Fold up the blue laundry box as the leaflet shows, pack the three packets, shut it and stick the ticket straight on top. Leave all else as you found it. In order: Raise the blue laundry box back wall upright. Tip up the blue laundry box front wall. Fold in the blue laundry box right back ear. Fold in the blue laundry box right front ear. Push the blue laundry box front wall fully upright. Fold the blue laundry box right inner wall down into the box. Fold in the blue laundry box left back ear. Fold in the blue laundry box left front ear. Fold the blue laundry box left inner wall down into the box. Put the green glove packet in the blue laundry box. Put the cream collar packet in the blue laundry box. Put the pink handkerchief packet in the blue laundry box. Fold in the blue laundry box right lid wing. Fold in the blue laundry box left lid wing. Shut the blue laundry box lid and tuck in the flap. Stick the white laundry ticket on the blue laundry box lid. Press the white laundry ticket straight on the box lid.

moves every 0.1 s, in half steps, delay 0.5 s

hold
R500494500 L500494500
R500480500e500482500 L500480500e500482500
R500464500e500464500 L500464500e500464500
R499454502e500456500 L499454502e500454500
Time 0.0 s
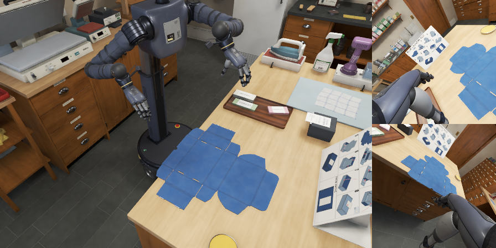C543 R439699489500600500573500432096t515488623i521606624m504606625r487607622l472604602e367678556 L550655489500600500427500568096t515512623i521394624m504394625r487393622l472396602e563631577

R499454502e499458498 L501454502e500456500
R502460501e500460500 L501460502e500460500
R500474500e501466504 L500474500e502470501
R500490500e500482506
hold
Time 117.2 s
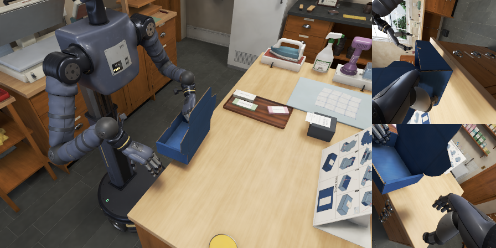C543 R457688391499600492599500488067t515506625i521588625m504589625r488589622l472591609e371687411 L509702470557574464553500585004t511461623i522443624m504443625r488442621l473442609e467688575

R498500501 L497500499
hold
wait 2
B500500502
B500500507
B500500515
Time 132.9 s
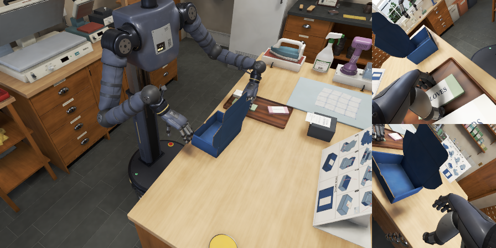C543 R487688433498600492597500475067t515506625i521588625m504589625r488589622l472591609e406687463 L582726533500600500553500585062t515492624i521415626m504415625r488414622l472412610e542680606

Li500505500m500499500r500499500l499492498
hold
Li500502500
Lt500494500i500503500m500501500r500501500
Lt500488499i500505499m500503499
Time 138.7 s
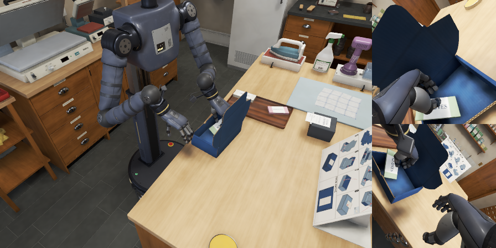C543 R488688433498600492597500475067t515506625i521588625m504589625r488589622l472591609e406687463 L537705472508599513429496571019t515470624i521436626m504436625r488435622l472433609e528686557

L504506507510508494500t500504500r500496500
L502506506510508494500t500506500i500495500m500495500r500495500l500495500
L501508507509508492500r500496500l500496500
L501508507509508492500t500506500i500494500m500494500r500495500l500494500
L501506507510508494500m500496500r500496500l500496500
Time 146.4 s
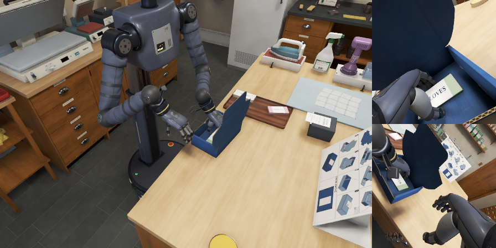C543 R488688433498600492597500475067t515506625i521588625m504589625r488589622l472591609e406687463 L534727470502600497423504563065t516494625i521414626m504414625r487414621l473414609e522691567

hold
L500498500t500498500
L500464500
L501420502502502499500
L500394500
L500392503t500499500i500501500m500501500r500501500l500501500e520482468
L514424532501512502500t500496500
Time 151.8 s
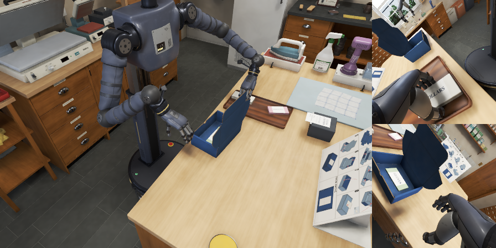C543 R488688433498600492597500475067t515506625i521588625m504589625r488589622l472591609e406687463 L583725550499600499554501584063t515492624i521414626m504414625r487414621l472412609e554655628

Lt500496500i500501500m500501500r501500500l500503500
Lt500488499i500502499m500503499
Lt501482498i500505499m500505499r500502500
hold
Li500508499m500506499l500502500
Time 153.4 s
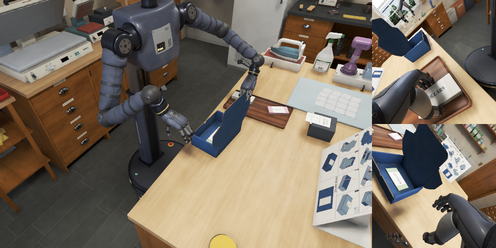C543 R488688433498600492597500475067t515506625i521588625m504589625r488589622l472591609e406687463 L583725550499600499554501584053t516487625i521420625m504420625r488420622l473424609e554655628

L446456436500438500500e492516499
L446468436498436501500e489544483
L449478433498434501500e482574460
L449484430500434500500e475602432
L451488423499444498500e473606408
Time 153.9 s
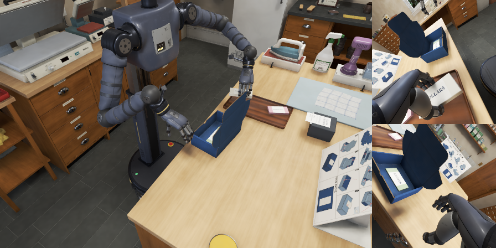C543 R487688433498600492597500475067t515506625i521588625m504589625r488589622l472591609e406687463 L575709540500600500520500598053t516487625i521420625m504420625r488420622l472424609e554647635

L452492415499460498500
L454498408500470500500
L454500405500474500500
L452500405500476500500
L452500405502478499500
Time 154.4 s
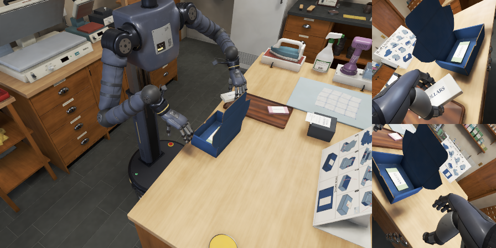C543 R488688433498600492597500475067t515506625i521588625m504589625r488589622l472591609e406687463 L560702522500600499463501593053t515488625i521420626m504420625r488420622l472424609e550662627

L452502405502478499500
L453502404499476498500
L453502404499476498500
L454500408500478500500e460496393
L469500438500486500500
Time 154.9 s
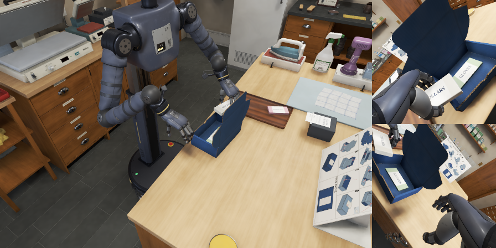C543 R488688433498600492597500475067t515506625i521588625m504589625r488589622l472591609e406687463 L548702497500600499439501579053t515488625i521420626m504420625r488420622l472424609e542683595

L488500476
hold
hold
hold
L500536500
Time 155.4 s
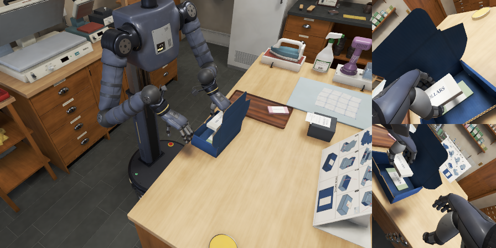C543 R487688433498600492597500475067t515506625i521588625m504589625r488589622l472591609e406687463 L535702471501600500424501565053t515488625i521420626m504420625r488420622l472424609e531687563

L500570497
L500582500500498500500
L501572502
L501556502
L501536502
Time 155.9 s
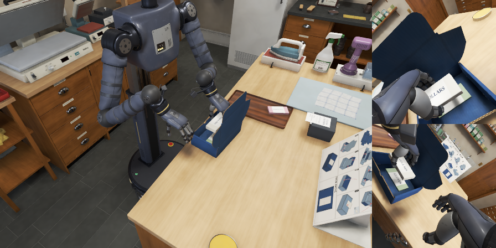C543 R488688433498600492597500475067t515506625i521588625m504589625r488589622l472591609e406687463 L535703470501600499423502564053t515488625i521420626m504420625r488420622l472424609e530686560

L500518500
Lt498485498m501505500
hold
hold
hold
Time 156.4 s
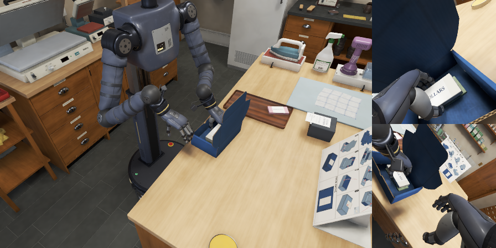C543 R488688433498600492597500475067t515506625i521588625m504589625r488589622l472591609e406687463 L535721470501600499423501563053t515488625i521420626m504420625r488420622l472424609e526689565

hold
L498498501
hold
hold
Lt501485498i500507499m500505499
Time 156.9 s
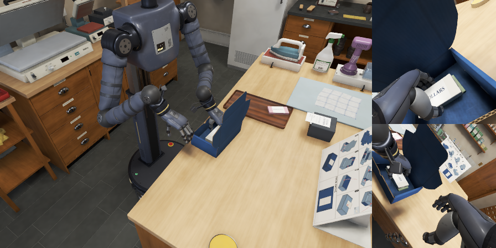C543 R488688433498600492597500475067t515506625i521588625m504589625r488589622l472591609e406687463 L535723470501600499423501563053t514488624i521420626m504420626r488420622l472424609e526690566

hold
Lt500488499i500505499m500504499r500502499
Lt500496500i500502500m500501500r500501500
Lt499501500i500499500m500499500r500499500l500499500
Lt499502500i500498500m500498500r500498500l500497500
Lt499503500i500497500m500496500r500496500l500496500
Lt500504500i500496500m500495500r500495500l500495500
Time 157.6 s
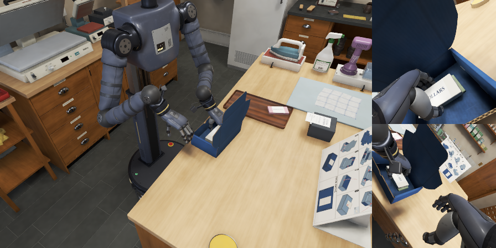C543 R488688433498600492597500475067t515506625i521588625m504589625r488589622l472591609e406687463 L535723470501600499423501563053t515488624i521420626m504420626r488420622l472424609e525690566

Lt501505500i500494500m500494500r500494500l500491500
Lt501503500m500496500
Lt501501500
Ll501499500
Ll500498500
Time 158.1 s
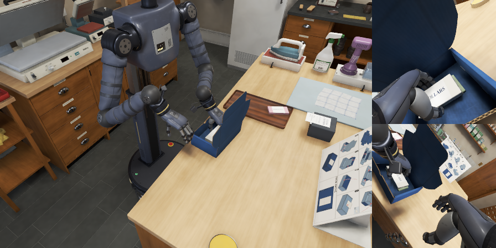C543 R488688433498600492597500475067t515506625i521588625m504589625r488589622l472591609e406687463 L535723470501600499423501563058t514491624i521418625m504418626r488418622l472421609e525690566

hold
hold
L500462500e514492491
L502424499
L502408499498502501500
L504416505i500499500r500499500l500498499
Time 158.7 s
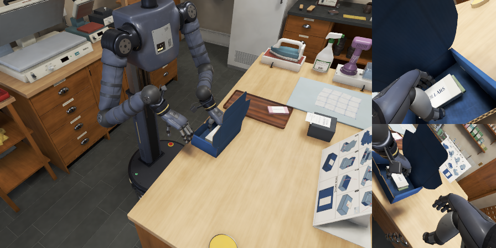C543 R488688433498600492597500475067t515506625i521588625m504589625r488589622l472591609e406687463 L535723470501600499423501563068t515495624i521412625m504412626r488412622l473411609e525690566

L527446532500510500500
L553478560500518500500
L566496575500522500500e555490590
L568498578500522500500
L567498577500522500500
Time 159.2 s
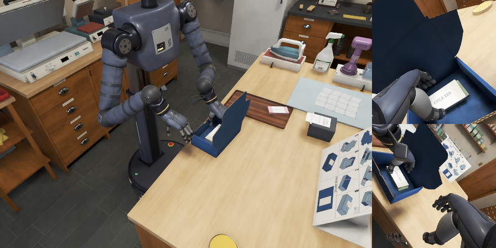C543 R488688433498600492597500475067t515506625i521588625m504589625r488589622l472591609e406687463 L535710470501600498423502564068t515494624i521412625m504412626r488412622l473411609e528688563

L564496574501522502500
L563496572500522500500
L564496574500522500500
L567498574500522500500
L568498571500522500500
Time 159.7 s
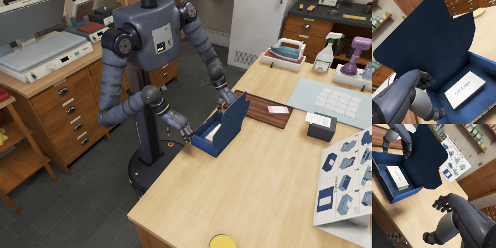C543 R488688433498600492597500475067t515506625i521588625m504589625r488589622l472591609e406687463 L548702485501600498433502575068t515495624i521411625m504412626r488411622l473413610e539685579

L570502559500522500500
L574504545500522500500
L580512527501526502500
L587516511500528500500
L591522497500530500500
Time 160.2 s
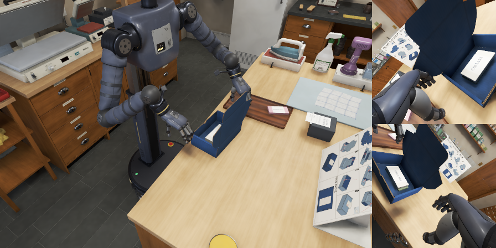C543 R488688433498600492597500475067t515506625i521588625m504589625r488589622l472591609e406687463 L565701505501600498451502587068t515495624i521411625m504412626r488411622l473413610e549675604

L592524488500530500500
L593524487500530500500
L593526493499530498500
L589530504500526497500
L588532515500522497500
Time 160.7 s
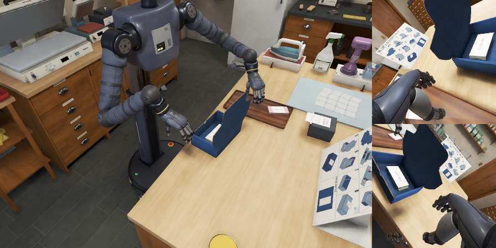C543 R487688433498600492597500475067t515506625i521588625m504589625r488589622l472591609e406687463 L586703515500600498472501596068t515495624i521411625m504412626r488411622l473413610e556664614

L587534526502518499500
L579532533500512500500
L548522523500506500500
L516508510500502497500
hold
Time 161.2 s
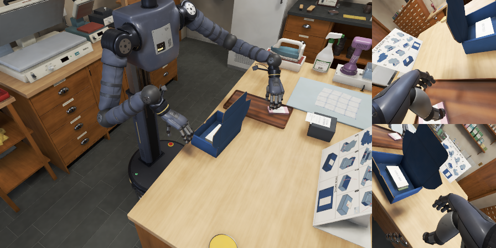C543 R488688433498600492597500475067t515506625i521588625m504589625r488589622l472591609e406687463 L611710513499600498499502600068t515495624i521411625m504412626r488411622l473413610e563662598

L498500504502500499500
hold
hold
hold
hold
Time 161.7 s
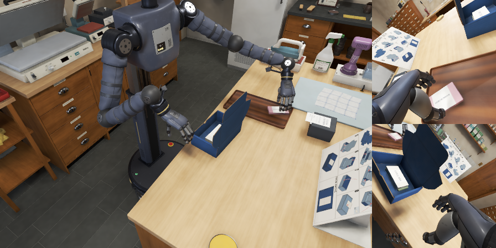C543 R488688433498600492597500475067t515506625i521588625m504589625r488589622l472591609e406687463 L627717518499600498509502600068t515495624i521411625m504412626r487411622l473413610e567657584

L500522503
L501544502502498499500
L500542500
L502526499
L500518500
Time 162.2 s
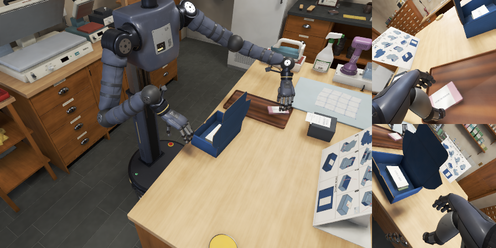C543 R488688433498600492597500475067t515506625i521588625m504589625r488589622l472591609e406687463 L627717519500600499509501600068t515495624i521411625m504412626r488411622l473413610e567657585

L497516500
L498510501
hold
Lm500499500
hold
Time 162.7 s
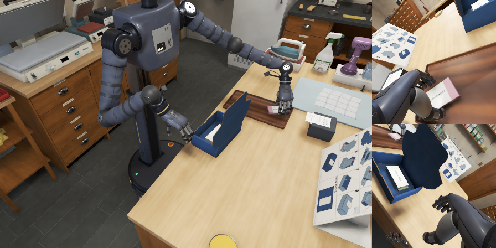C543 R488688433498600492597500475067t515506625i521588625m504589625r488589622l472591609e406687463 L627724519500600499508501600068t515495624i521411625m504412626r487411622l473413610e566658581

Lt500496500i500504500m500504500r500504500l499500499
Lt500495500i500505500m500505500r500505500l499501499
Lr500505500
Lt500496500i500505500m500505500r500505500
Lt500496500i500505500m500505500r500505500
Lt500496500i500505500m500505500r500505500l499497498
Lt500501500i500505500m500505500r500505500l499492498
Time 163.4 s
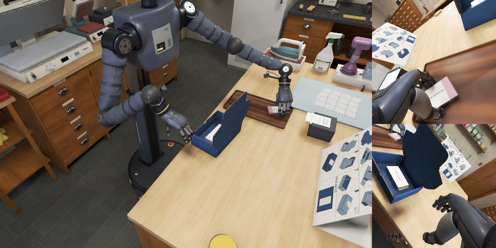C543 R488688433498600492597500475067t515506625i521588625m504589625r488589622l472591609e406687463 L627726519500600499508501600065t515493624i521413625m504413625r488413622l473415610e566659580

Li500499500m500505500r500501500
Lt500496500i500501500m499500500
Lt500488499i500503499m500500499r500501500
Lt501482498i500507499m500501499r500502500
Lm500503499l500501500
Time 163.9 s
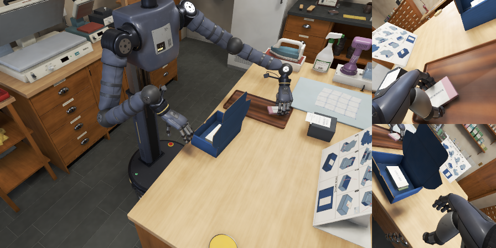C543 R488688433498600492597500475067t515506625i521588625m504589625r488589622l472591609e406687463 L627726519500600499508501600056t515490624i521420626m504419625r488420622l473417611e566659580

Li500508500m500505500
Lt500485499r500503499
Li500509499l500502500
Lm500505499
hold
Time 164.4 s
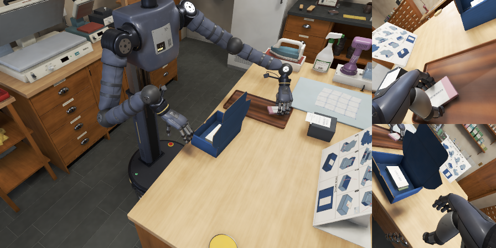C543 R488688433498600492597500475067t515506625i521588625m504589625r488589622l472591609e406687463 L627726519500600499508501600054t515489624i521420625m504420625r487421622l472409609e566659580

hold
L500478500l500502500
L497454500
L479450500500490500500
L455460499500482500500
L436464499500478500500t499484498l500501500
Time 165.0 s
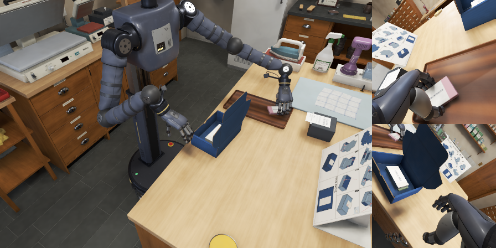C543 R488688433498600492597500475067t515506625i521588625m504589625r488589622l472591609e406687463 L627726519500600499508501600053t516489624i521421625m504421625r487421621l473413609e566659580

L426458496498472501500
L415454495498468501500
L410456495498468501500l500501500e482494575
L407462495498466501500
L405470493498464501500
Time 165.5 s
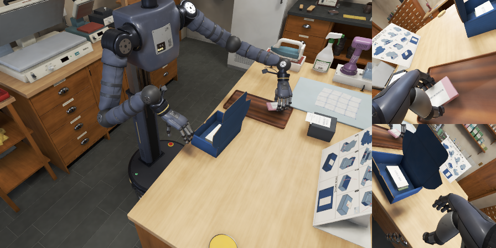C543 R488688433498600492597500475067t515506625i521588625m504589625r488589622l472591609e406687463 L622718519500600500501500600053t516489624i521421625m504421625r487421621l473415609e565661592

L404476492498464501500
L405484486501464502500l500501500
L410490479501464502500
L416492466498472501500
L423494452498480501500
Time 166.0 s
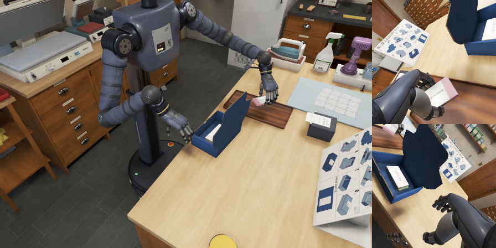C543 R488688433498600492597500475067t515506625i521588625m504589625r488589622l472591609e406687463 L600707518501600500473501596053t515489624i521421625m504421625r487421621l473416609e559661613

L427498438501484502500
L431500430501486502500
L434502427500488500500
L436502426500488500500
L433500426500488500500
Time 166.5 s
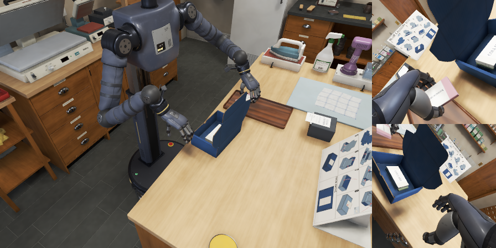C543 R488688433498600492597500475067t515506625i521588625m504589625r488589622l472591609e406687463 L576703513501600499444501583053t515489624i521421625m504421625r487421621l473417609e552669613

L433500426502486499500
L434502427502486499500
L436502426500488500500
L436500426500488500500
L440500435500488500500
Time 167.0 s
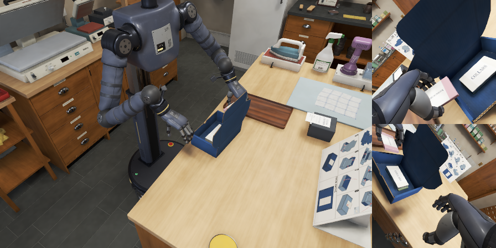C543 R488688433498600492597500475067t515506625i521588625m504589625r488589622l472591609e406687463 L557703495500600499434501575053t515489624i521421625m504421625r487421621l473417609e546681591

L462500461
hold
L501500502
hold
hold
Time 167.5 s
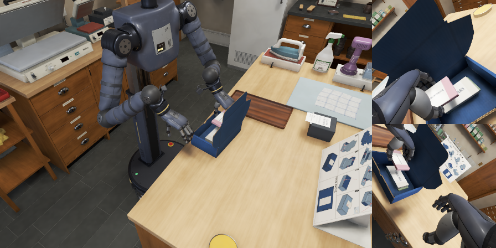C543 R488688433498600492597500475067t515506625i521588625m504589625r488589622l472591609e406687463 L539703475500600500425500566053t515489624i521421625m504421625r487421621l473417609e534686565

hold
L499502498
L500502500
hold
hold
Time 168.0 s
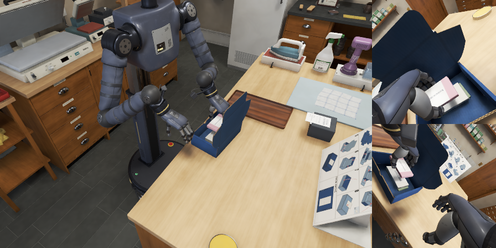C543 R488688433498600492597500475067t515506625i521588625m504589625r488589622l472591609e406687463 L535703470501600500423500564053t515489624i521421625m504421625r487421621l473417609e531686559

hold
L500504500
L500528500e500502513
L500554500e495506519
L501560502e493510519
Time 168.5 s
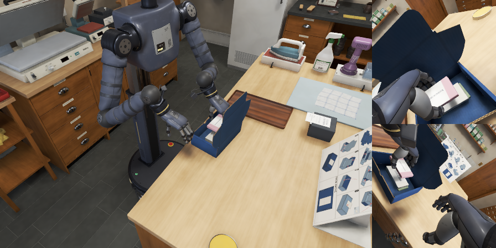C543 R488688433498600492597500475067t515506625i521588625m504589625r488589622l472591609e406687463 L535703470501600500423500564053t515489624i521421625m504421625r487421621l473417609e531686560

L500552500e492510515
L499540498e493506511
L500526500e496504508
L500512500
hold
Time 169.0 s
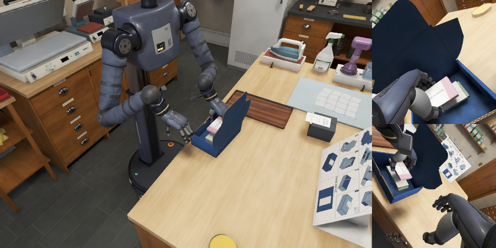C543 R488688433498600492597500475067t515506625i521588625m504589625r488589622l472591609e406687463 L535709470501600500423500564053t515489624i521421625m504421625r487421621l473417609e530686562

L500500500
hold
Lt500488499i499506499m501503499r500501500l500501500
Lt500496500i500502500m500501500
Lt500501500i500499500m500499500r500499500l500499500
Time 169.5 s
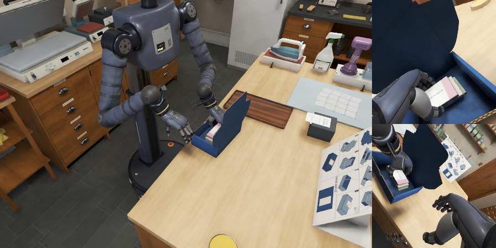C543 R488688433498600492597500475067t515506625i521588625m504589625r488589622l472591609e406687463 L535719470501600500423500564053t515489624i521421625m504421625r487421621l473417609e529688564

Lt500502500i500498500m500498500r500498500l500497500
Lt500503500i500497500m500497500r500496500l500497500
Lt500504500i500496500m500496500r500495500l500495500
Lt500505500i500494500m500494500r500493500
Lt500502500i500495500m500495500
hold
Lt500499500
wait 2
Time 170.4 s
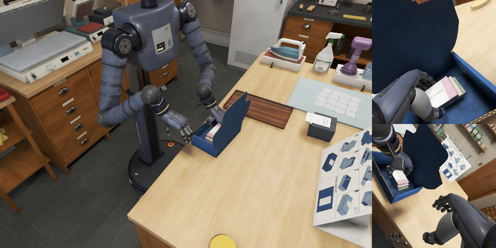C543 R488688433498600492597500475067t515506625i521588625m504589625r488589622l472591609e406687463 L535719470501600500423500564062t515494624i521417625m504417625r487416621l473413609e529688564

R507506496519508489500t500491500i500509500m500508500r500508500l500507497 Lt500508500i500491500m500491500r500491500l500494498
R516512494539516475500t500488500i500512500m500512500r500511500l500510496 Lt500514500i500488501m500486500r500489500l500490496
R519516495547520471500m500510500 Lr500489500l500491496
R518516493547520471500 Li500494500r500493500l500494498
R518516493547520471500 Lm500498500
R519516495547518471500r500501500e529518544 Lm500498500
R519518495547518471500e532518544 Ll500498499
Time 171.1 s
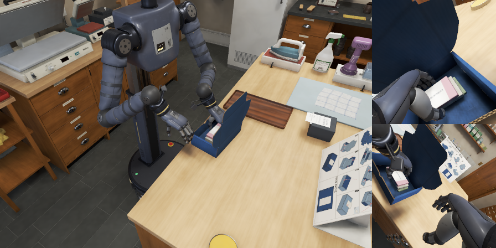C543 R488688433501600497596498473071t515504625i521590625m504590625r488591622l473592608e406688464 L535719470501600500423500564070t515496624i521411625m504411625r487410622l473410609e529688564

R519520497545520473500e523514540
R519520497545520473500e502508530
R519520497547520471500e485502520
R517522496547520471500e485502520 L500500500500498500500
R523522494543518474500e490502513 L504502505
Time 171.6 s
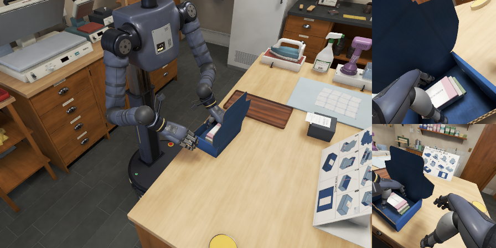C543 R494692432530588537588490453091t515494624i521600625m504600625r488600622l473599605e412693475 L535719470501600500423500564094t515508624i521400626m504399625r487398622l472400605e529688564

R548520476526510484500e520500483 L518516524499500498500
R569518458509504495500e548496457 L532530544496500498500
R554510468 L532540541
R522504489 L520540527
L506534513
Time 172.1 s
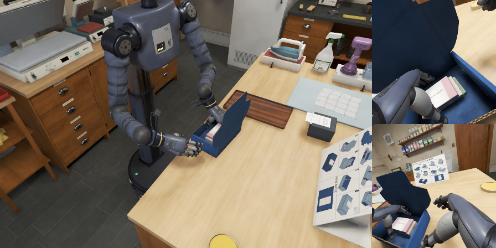C543 R501696432559554561575493434091t515494624i521600625m504600625r488601622l473599605e413695483 L535719470501600500423501563094t515508624i521400626m504398626r487398622l472399604e529688564

L497524503
L497522503t500499500
L498522501m501501500
hold
Lt502498501
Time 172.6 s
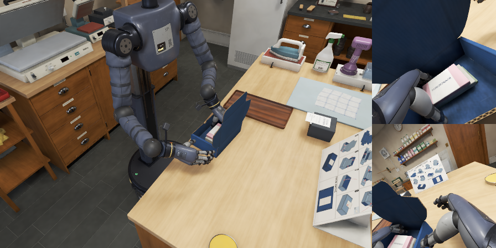C543 R513700426565542564571496430091t515494624i521600625m504600625r488601622l473599605e420694477 L541727478501600498422502563095t515508624i521400626m504398625r487398622l472399604e531689575

hold
L497522503t502497501
R502502496 Lt502497501m501501501
R503502495
hold
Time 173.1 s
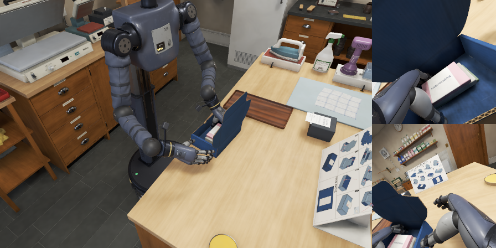C543 R512699426565542563571496430091t515494624i521600625m504600625r488601622l473599605e419694477 L541727478502600497422503563096t514510623i521400626m504398625r487398622l472399604e531689575

Lt502496501
Lt503496501
Lm501501501
R512502511
R530504535e492504515 Lt503495502
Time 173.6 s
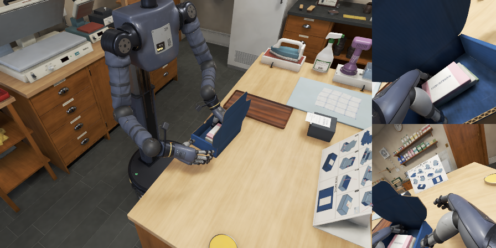C543 R512699426565542563571496430091t515494624i521600625m504600625r488601622l473599605e420694477 L541727478502600497422503563095t514509624i521400626m504398625r487398622l472399604e531689575

R524506550e475504523 Lm502501502
R494506549e463504534 Lt503494502
R470506548e448500538
R463508552e433496535
R472508560e442496540 Lt501494501m500501500
R491508567e460498546 Lt500490502i500501500m500503500
